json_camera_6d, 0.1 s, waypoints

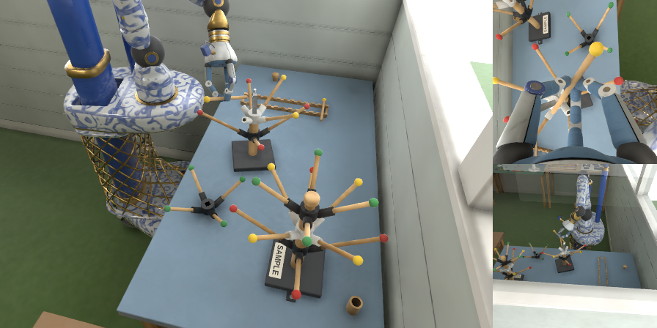R -64 -193 973, 8 99 12, -62 -4 78, 4, tips 0 -15 146, 5 5 145, -6 5 144. Base. Camera 819, 1 -70 -71
{"arm": {"position": [-0.064, -0.193, 0.973], "rotation": [-0.778, 0.132, -0.614, -0.623, -0.045, 0.781], "gripper": 0.004, "thumb": [0.000, -0.015, 0.146], "index": [0.005, 0.005, 0.145], "middle": [-0.006, 0.005, 0.144]}, "base": [0.000, 0.000, 0.000]}

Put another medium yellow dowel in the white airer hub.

{"arm": {"position": [-0.053, -0.135, 0.937], "rotation": [-0.504, 0.030, -0.863, -0.859, 0.084, 0.504], "gripper": 0.001, "thumb": [0.000, 0.003, 0.136], "index": [-0.009, -0.008, 0.134], "middle": [0.010, -0.006, 0.132]}, "base": [0.000, 0.000, 0.000]}
